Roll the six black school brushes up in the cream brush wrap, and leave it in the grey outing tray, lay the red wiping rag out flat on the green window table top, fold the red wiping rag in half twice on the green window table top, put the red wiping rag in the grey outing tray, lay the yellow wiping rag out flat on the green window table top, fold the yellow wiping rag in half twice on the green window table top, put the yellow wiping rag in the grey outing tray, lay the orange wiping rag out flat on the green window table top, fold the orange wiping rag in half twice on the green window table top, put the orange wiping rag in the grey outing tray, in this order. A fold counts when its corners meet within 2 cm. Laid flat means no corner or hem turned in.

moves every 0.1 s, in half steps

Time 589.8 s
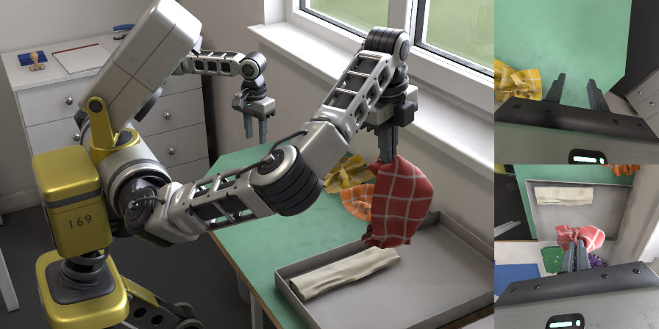C530 R558636488509599505574490566003e509614438 L494691616500600500427500568042e425638637

hold
hold
hold
hold
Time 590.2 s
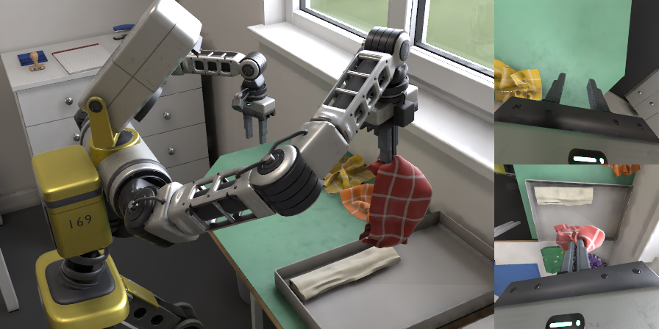C530 R558636488509599505574490566003e509614438 L494691616500600500427500568042e425638637

hold
hold
hold
hold
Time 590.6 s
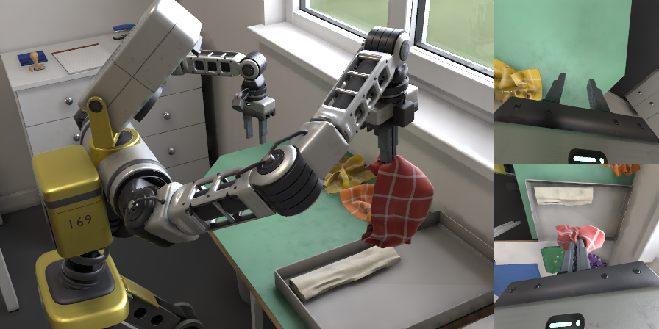C530 R558636488509599505574490566003e509614438 L494691616500600500427500568042e425638637

hold
hold
hold
hold
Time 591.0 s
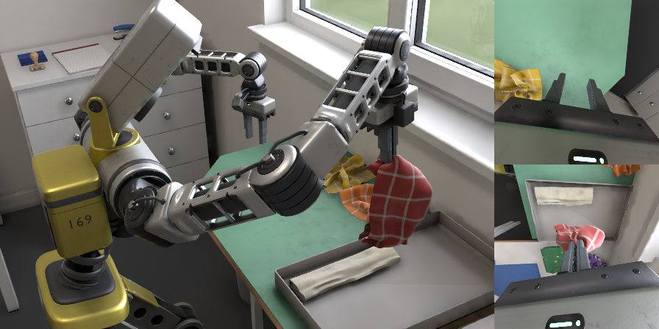C530 R558636488509599505574490566003e509614438 L494691616500600500427500568042e425638637

hold
hold
hold
hold
